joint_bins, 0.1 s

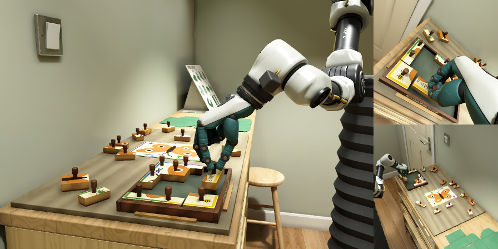R joints 37 -12 61 -45 -81 64, 605 -220 86, 1 -3 -100, 52 -85 4, 3, tips 16 37 124, 24 54 126, 6 56 125, -10 43 56, -22 42 51. Torso joints 436. Base. Camera 1085 153 277, -72 -67 -19, -68 73 1

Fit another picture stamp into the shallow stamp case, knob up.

128 128 128 128 128 128 0 128 128 128 128 128 128 128 128 128 128 128 128 128 128 128 128 128 128 128
